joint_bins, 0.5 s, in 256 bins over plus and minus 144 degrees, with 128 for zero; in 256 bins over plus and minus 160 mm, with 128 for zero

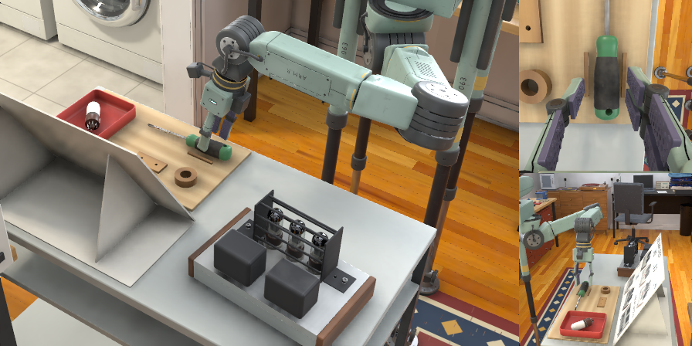R joints -34 103 76 127 72 80 -1, 534 -254 57, -1 -24 -97, -100 7 0, 46. Torso joints 608. Base. Camera 1631 356 1037, -69 -32 -65, -45 89 4

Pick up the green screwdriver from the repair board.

128 127 130 129 130 127 128 98 128 128 128 128
